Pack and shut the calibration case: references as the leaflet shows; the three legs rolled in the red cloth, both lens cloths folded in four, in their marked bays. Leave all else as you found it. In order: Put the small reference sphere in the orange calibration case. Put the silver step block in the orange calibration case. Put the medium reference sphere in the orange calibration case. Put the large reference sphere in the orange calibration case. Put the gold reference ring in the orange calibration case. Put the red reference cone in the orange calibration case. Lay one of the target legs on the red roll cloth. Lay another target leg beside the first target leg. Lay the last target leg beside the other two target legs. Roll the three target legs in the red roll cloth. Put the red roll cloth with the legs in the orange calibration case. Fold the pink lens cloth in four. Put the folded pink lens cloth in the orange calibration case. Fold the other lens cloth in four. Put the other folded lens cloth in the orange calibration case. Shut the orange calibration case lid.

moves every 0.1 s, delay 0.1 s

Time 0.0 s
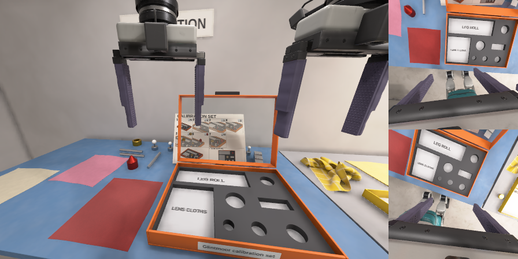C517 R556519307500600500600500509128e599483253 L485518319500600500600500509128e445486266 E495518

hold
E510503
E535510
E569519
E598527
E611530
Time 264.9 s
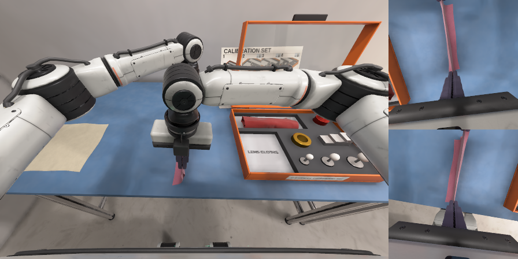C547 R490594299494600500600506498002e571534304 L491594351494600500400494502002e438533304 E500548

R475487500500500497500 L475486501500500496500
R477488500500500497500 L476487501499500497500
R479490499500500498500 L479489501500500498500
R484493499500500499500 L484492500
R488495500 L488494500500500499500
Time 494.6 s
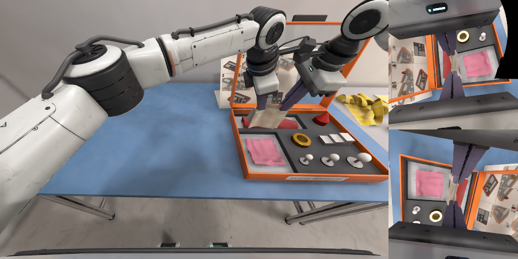C547 R581574345500597524501476597003e625528271 L562574346541589521499524403003e468525299 E500548

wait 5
R500503500 L499502500
R500507499 L499506499
R500510498 L499510498
R500512497 L499512497
R500515496 L499514497
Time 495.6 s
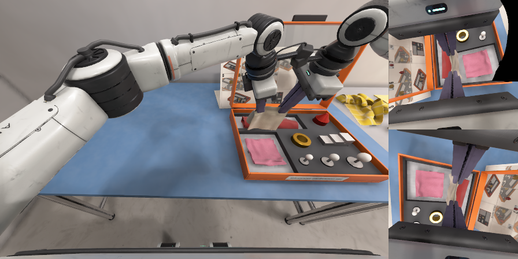C547 R581578344500597524501476597003e625529271 L562577345541589521499524403003e467526299 E500548

R500516495 L499515495
R501515492 L499515493
R501513490501500500500 L499513490501500500500
R500511488 L499511488
R500511487501500500500 L499510487501500500500e492499502
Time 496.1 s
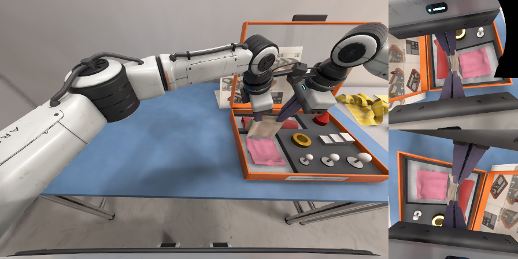C547 R581585340500597525501475597003e628532267 L562585341541589522499525403003e464530300 E500548

R500511487 L499510487
R500511487501500500500 L499510487501500500500
R501511487 L499511487
R500511487501500500500 L499511487501500500500
R500511487 L499511488501500500500
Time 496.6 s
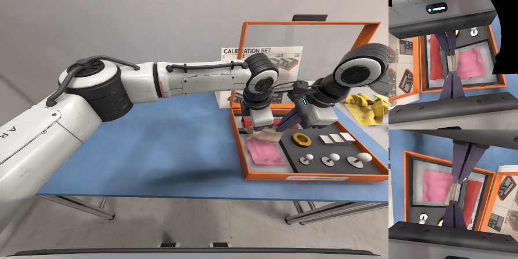C547 R580591334500596527501473596003e631534261 L562590334541588524499526404003e461531302 E500548

R500511487501500500500 L499510488502500500500
R501511487501500500500 L499511487
R501511488502500500500 L500511487501500500500
R500512488 L499511488501500500500
R501512488501500499500 L499511488501500500500
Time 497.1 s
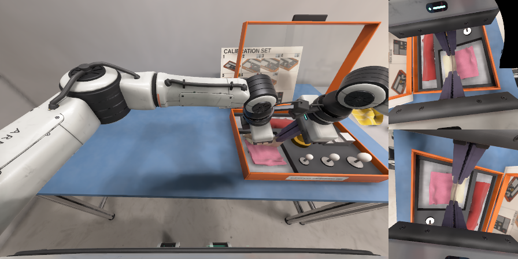C547 R580597326500595530501470595003e634536254 L561597327541587526499529404003e459533302 E500548

R500512488501500499500 L499511489502500501500
R501512488502501500500 L499512489
R501512489 L499512488501500500500
R501512489501500500500 L500511488502500500500
R500511490 L499511490
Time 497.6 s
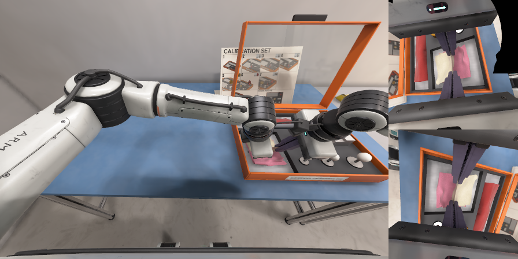C547 R580604320500595532502468595003e636537248 L561603320541586529499532405003e459535302 E500548

R501510490501500500500 L499509490501500500500e501500500
R501508492502500500500 L500507492501500500500
R501505495 L500505494
R500503497
hold
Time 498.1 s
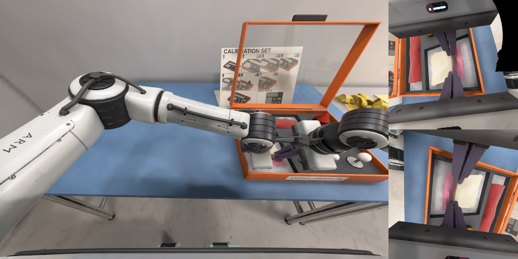C547 R580608316500594534501466594003e637538244 L561607316541586530499534406003e460536302 E500548

hold
hold
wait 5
R501500498 L499501498
R501501497500500499512 L499501496500500500511
R501501497499500499500
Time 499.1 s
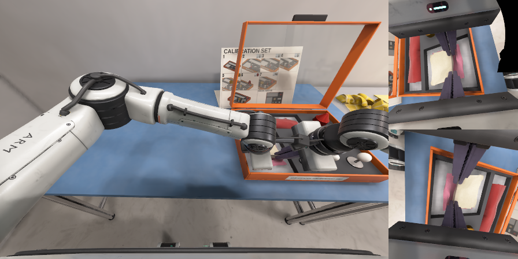C547 R580608315500594534501466594003e637538243 L561608316541586530499534406003e460536302 E500548

R500500498498500500522 L500499498498500500521
R500499497497500500500 L500499496497500500500
R500498495496500500524 L500498495496500500510
R500499495495500500500 L500499494495500500500
R499500496495500500500 L500500496495500500500
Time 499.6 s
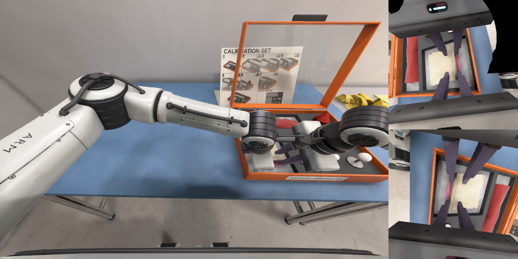C547 R580608313500596529501471596027e637538244 L561607314541587526499529404025e460536302 E500548

R499501497496500500500 L500501498496500500500
R500501498496500500500 L500501498496500500500
R500501497495500500500 L500501496495501500500
R500501495495500500500 L500501495495500500500
R500500495496500500500 L500501495496500500500
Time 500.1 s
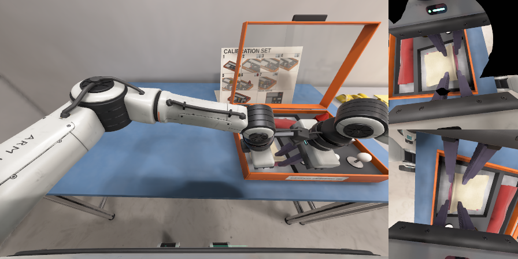C547 R580608311500598520501480598027e636538247 L561608312541589518498520402025e459538302 E500548

R500499495496500500500 L500499495496500500500
R500493496 L499493497
R500486499 L500486500499500500500
R500482502 L500481502
R500479505e499493505 L500479505
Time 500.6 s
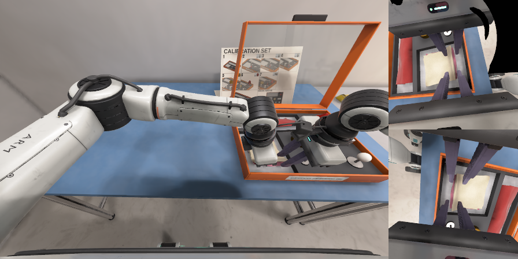C547 R580604310500599516501484599027e636538248 L561603310541590514499516401025e458537302 E500548

R500477508e498492508 L500477508
R500475510e497493510 L500475510e500493499
R500475511499500500500 L500474511499500500500e502486499
R501476510498500500500 L500476510498500500500e502485499
R500485506 L501485506
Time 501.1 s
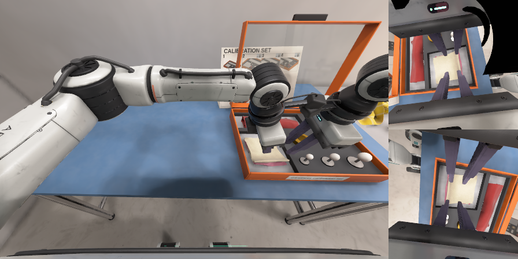C547 R580590314500599515501485599027e635534252 L561589315541590513499515401025e458531302 E500548

hold
hold
L500500500
hold
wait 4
R501505499499500500497 L499505499
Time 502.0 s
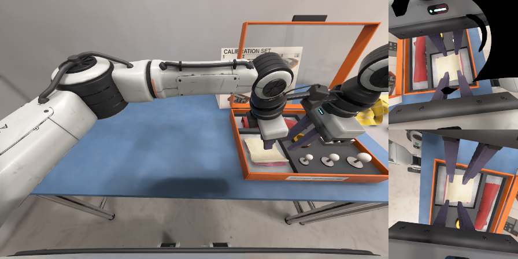C547 R580589315500599514501486599027e634533254 L561588316541590512499514401025e459529302 E500548

R502510498 L498510498500500500494
R502516498 L498516496
R502520498 L498520495499500500490
R503524497 L497524495
R503526497499500500490 L497527494499500500500
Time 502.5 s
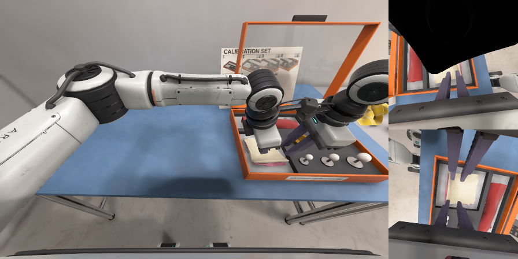C547 R581597314500599513501487599024e634535253 L560596314541591511499513401015e458533302 E500548

R502525497 L498525495
R502522498 L498522497
R501517499 L499517498
R500512500 L499513499500500500497
R500508500 L500509500
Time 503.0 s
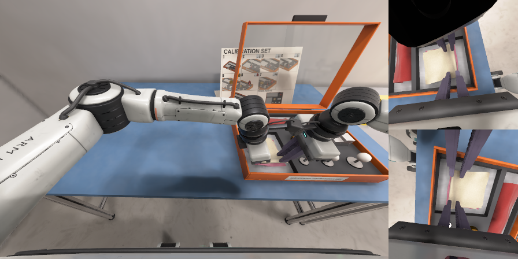C547 R582609313500599512501488599014e635538252 L559608312541591511499512401015e457540303 E500548

R500506500 L500506500e501500500
L500503500
hold
hold
R500500500
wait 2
R500493500 L500494500
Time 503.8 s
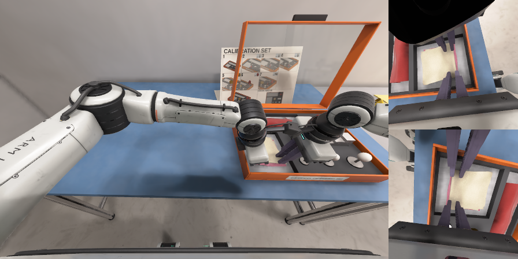C547 R582610313500599512501488599014e635538251 L559610312541591511499512401012e457540302 E500548

R500485500 L500487500
R500477500 L500479500
R500470500500500500505 L500473501500500500505
R500464500e500489501 L500468500e499492501
R502461502501500500510e500492501 L498466500500500500511e498481500
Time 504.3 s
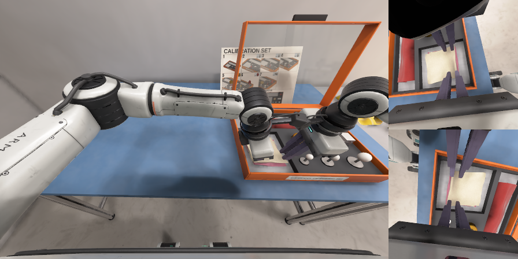C547 R582601313500599513501487599014e635536251 L559601312541590511499512401012e456536303 E500548

R506462508503500500500e500490500 L490469501499500499500e488478501
R510464513505500500509 L481473502498500497505
R512464517507500500500 L474480502497501496500
R514466519507500500504 L469487502496501495506
R515467520508500500500 L467490502496500495500
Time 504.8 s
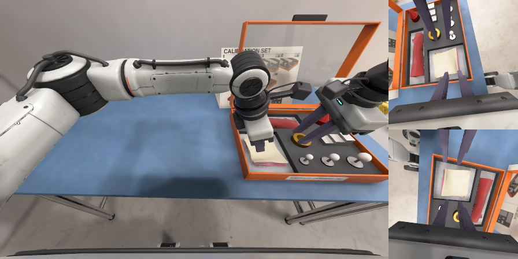C547 R585582317500598519501481598029e635532250 L553586313544589509499511401028e446530304 E500548

R515467521509500499505 L467490503496500495505
R516467521509501499500 L467491503496501495500
R516467521509501500504 L467492502496501495505e459507493
R515467522509500500500 L466492502497500495500e460506491
R515467522509500499505 L466492502497500495505e460507489
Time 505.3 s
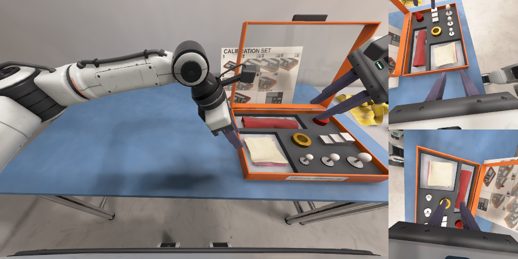C547 R595561330500594535502465593042e635529250 L533580314554584502499503400044e423534302 E500548

R514468523509500499500 L466494502497501494500
R514468525510500499504 L467494502498501494505
R513468526510500500500 L466496501499500494500
R513469526510500500504 L466497500500500493504
R512469528510500499500 L469497500500500494500
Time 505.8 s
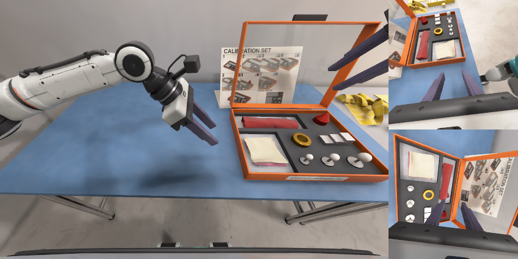C547 R603543343500586551501449586051e633526254 L514576315563577499499500400054e401539293 E500548

R511469529510500499504 L473497500499500495500
R511470529511501500500e496491506 L479498500499500496500
R512470529511501500504 L485499500500501497500
R511470529511500499500 L492500500
R511472531510500499504
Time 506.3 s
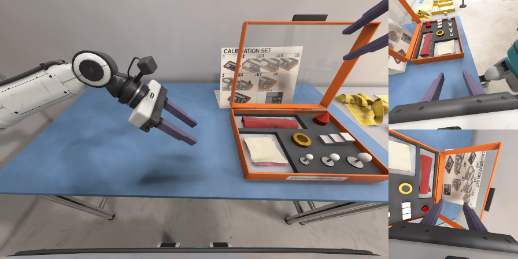C547 R609526359501575566501434575063e631522259 L501575315571571499498500400058e388544283 E500548

R510475533510500500500
R509478535510500500503
R507485538509501500500
R505491540508501499500
R504495538507500499500
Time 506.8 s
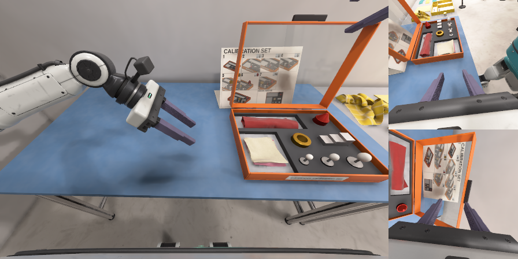C547 R614513378501562578501422562070e625519268 L500575315571571499498500400058e387544282 E500548

R504496533506500500500
R503497526505501500500
R502499518503501500503
R501500510502500500500
hold
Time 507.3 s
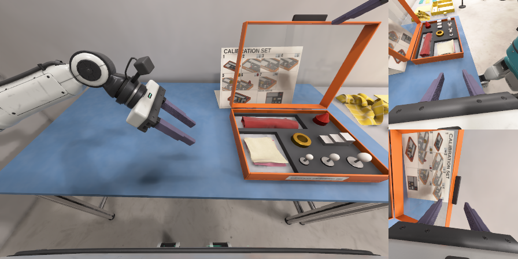C547 R616511394501555583501417555070e619518276 L500575315571571499498500400058e387544282 E500548

hold
hold
hold
hold
hold
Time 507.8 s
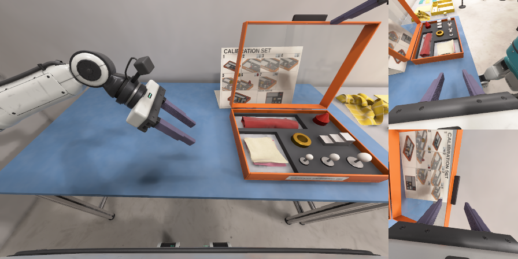C547 R616511395501554584501416554073e618518276 L500575315571571499498500400058e387544282 E500548

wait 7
R500502503500500500497
R500505506
R500508511
R500510514
R499511516500500500495
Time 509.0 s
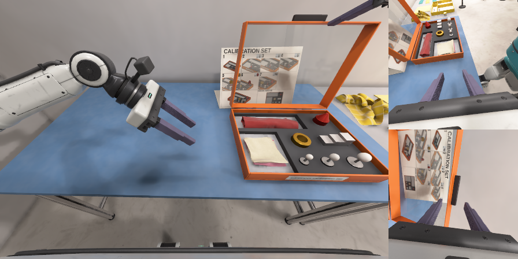C547 R616513397501554584501416554070e617518278 L500575315571571499498500400058e387544282 E500548

R500512517500500500490e491499509
R500513517
R501512517500500499495
R501511517
R500510515
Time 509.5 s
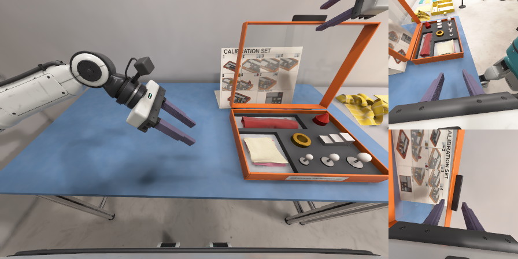C547 R616520405501555584501416555055e612519284 L500575315571571499498500400058e387544282 E500548

R500507512
R500505508
R500502504
R500501501501501500497
hold
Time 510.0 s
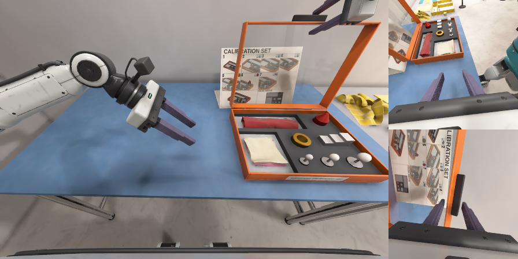C547 R616524412501555584500416555055e606519288 L500575315571571499498500400058e387544282 E500548

R500500500500500500500
hold
hold
hold
hold
R500500500500500500497
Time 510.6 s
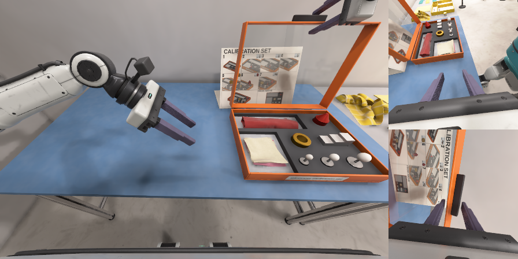C547 R616524412501554584501416554052e607519288 L500575315571571499498500400058e387544282 E500548

hold
R500500500500500500497
hold
R500500500500500500497
hold
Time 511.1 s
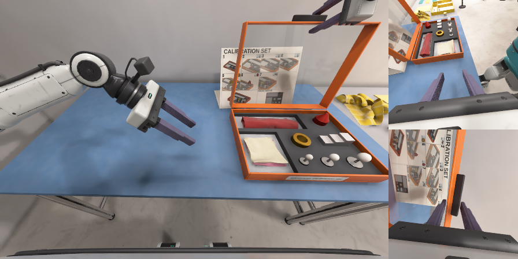C547 R616524412501554584501416554046e607519288 L500575315571571499498500400058e387544282 E500548

R500500500500500500497
hold
R500500500500500500497
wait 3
R500499498499500500500
R500499496
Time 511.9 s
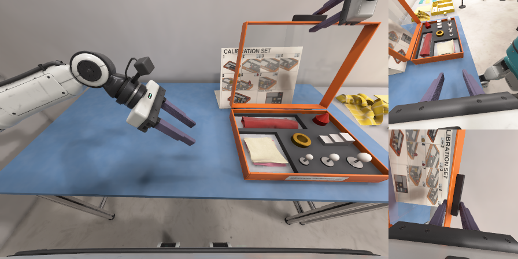C547 R616524412501554584501416554039e607519288 L500575315571571499498500400058e387544282 E500548

R500498492499500500500
R500497489498500500500
R500497487497500500500
R500497485496500500496
R500497483496500500509
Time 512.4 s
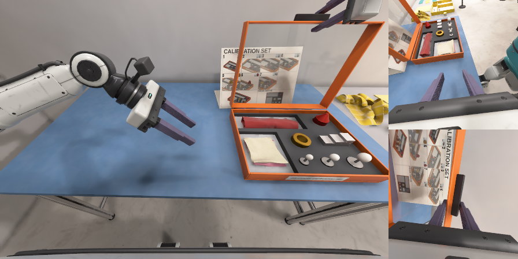C547 R616523409501555584501416555040e610520285 L500575315571571499498500400058e387544282 E500548

R500497481496500500490
R500498479494500500497
R500499479
R500500480493500500500
R500501479492499500490
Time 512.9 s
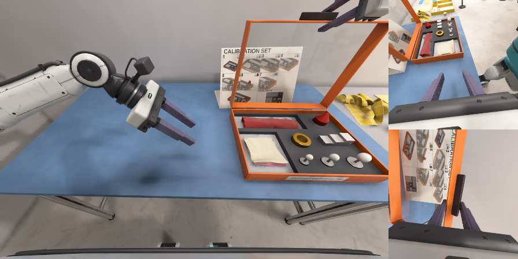C547 R616521400502556583501417556042e616521279 L500575315571571499498500400058e387544282 E500548

R500502478491499500509
R501503482493500500500e503493494
R501504486
R501504489493500500500
R501505495495500499508
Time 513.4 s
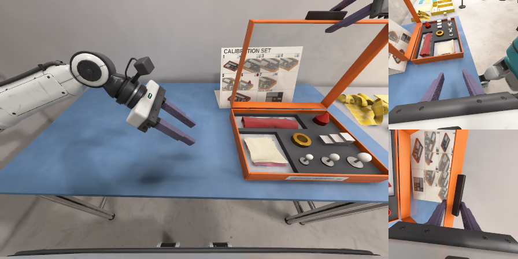C547 R616520392501561580501420561045e620520275 L500575315571571499498500400058e387544282 E500548

R501505497
hold
hold
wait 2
R501502496
R501500493
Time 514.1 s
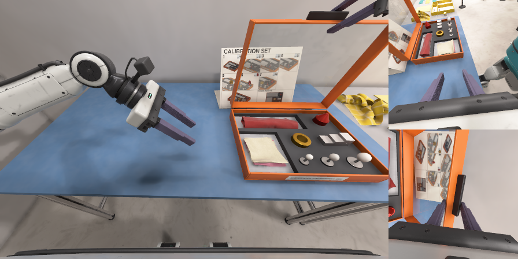C547 R616520391501562578501422562045e620519275 L500575315571571499498500400058e387544282 E500548

R501499490
R501499487
R501499484
R501500481
R501500479498500499508
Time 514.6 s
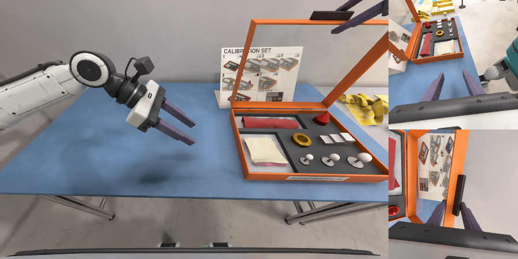C547 R615519385501563578501422563046e623520271 L500575315571571499498500400058e387544282 E500548

R501500477
R501501476 L500500500
R501501476498500500509
R501502477
R501502478499500499510
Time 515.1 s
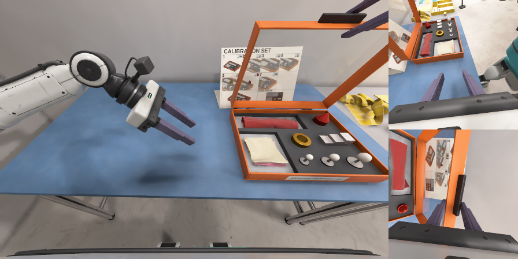C547 R615520374501563577501423563047e629523263 L500575315571571499498500400058e387544282 E500548

R501503478
R499504479498500500500
R499506480
R499507482497500500500
R500509484496500500500
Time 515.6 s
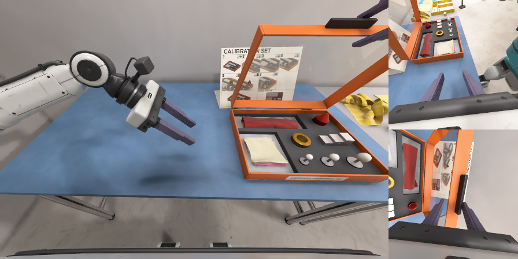C547 R615521362501564577501423564057e633525255 L500575315571571499498500400058e387544282 E500548

R500509486
R500508489498500500497
R500506491498500500500
R500503494
R500502496
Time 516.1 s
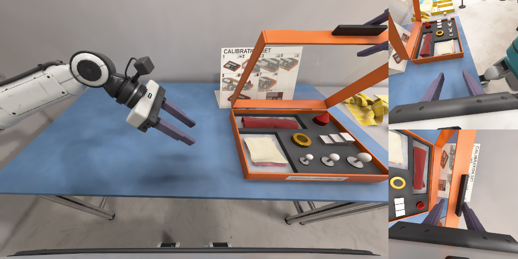C547 R615525355502568574501426568057e635527250 L500575315571571499498500400058e387544282 E500548

hold
R500501500499500500497
hold
hold
hold
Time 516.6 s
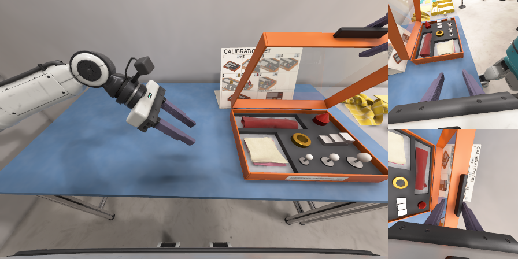C547 R615525353502568573501427568051e635527250 L500575315571571499498500400058e387544283 E500548

hold
R500502500
R500503498500500500503
R500505497
R500508495
R500511492497500500500
R500513489496500500500
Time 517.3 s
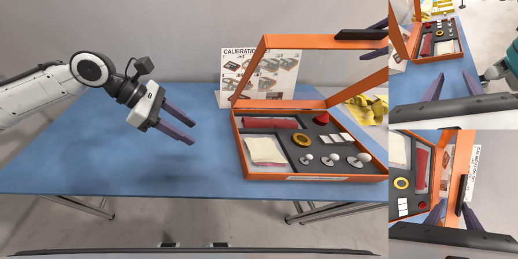C547 R615526351501567574501426567055e636528247 L500575315571571499498500400058e387544283 E500548

R500517487495500500500
R500520486494500500500
R500522486493499500500
R500524487492499501500
R500526487491500500500
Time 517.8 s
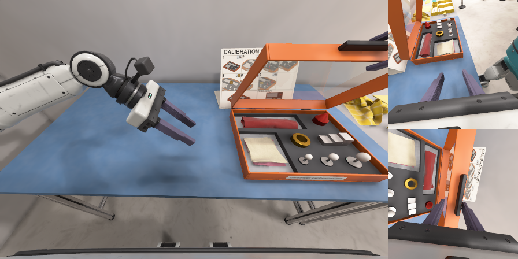C547 R615530342501569572501428569055e638530241 L500575316571571499498501400058e388544283 E500548

R500529488490500500500
R500531489489500500500
R500533490489500501503
R500534492488499501500
R500536493488500500505
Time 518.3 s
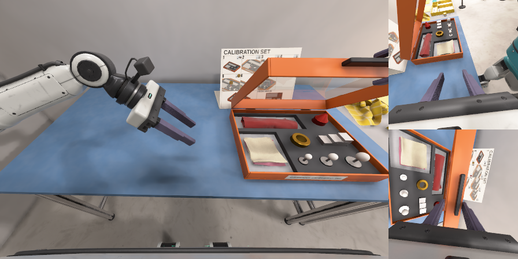C547 R615534334501573569501431573055e639532235 L500575316571571499498501400058e388544284 E500548

R501538495488500500500
R501539496487499501504
R501541498486499500500
R501541500486500500500
R501542502486500501500
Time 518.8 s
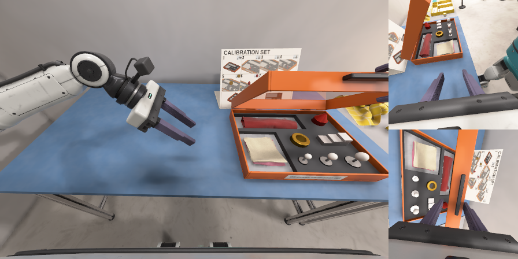C547 R615540325501577564501436577063e640534229 L500575316571571499498501400058e388545284 E500548

R503501512500500500500
R503503510499500500500
hold
R499502497 L500499498
R500498498
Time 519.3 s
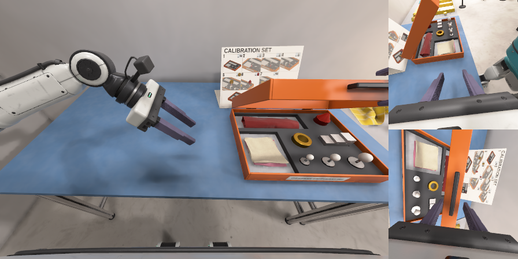C547 R615542323501578563502437578063e639534225 L500575315571571499498500400058e387544282 E500548

hold
hold
hold
L500500500
hold
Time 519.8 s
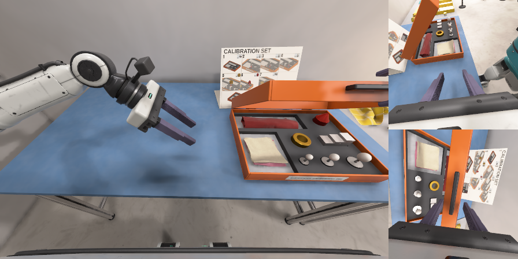C547 R615542323501578562502438578063e639534226 L500575315571571499498500400058e387544283 E500548

R499499502501500500497 L499500500
R499496502
R499495500499500500500
R498495499494500500500
R497495500490500500500
R498499500488500500500
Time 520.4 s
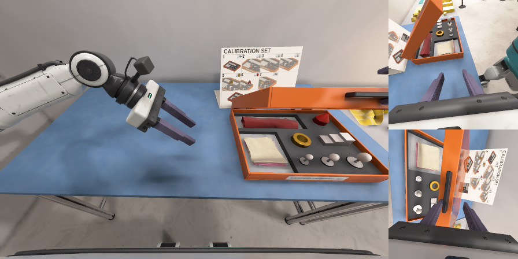C547 R615540323501580560502440580063e639533229 L500575315571571499498500400058e387544282 E500548

R499501500487500500500
R499502500488500500497
R499503500489500500500
R500505498491500500497
R500506496494500500500
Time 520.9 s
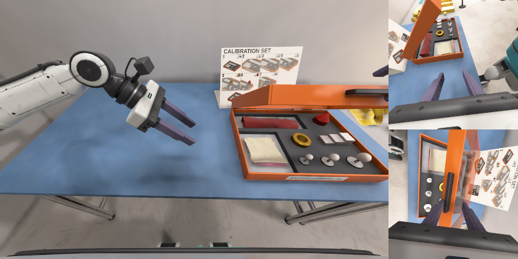C547 R614541323501592539502461592058e636529245 L500575315571571499498500400058e387544282 E500548

R500508494497500500497
R500509493
R500511492
R500511492501500500500
R500509494
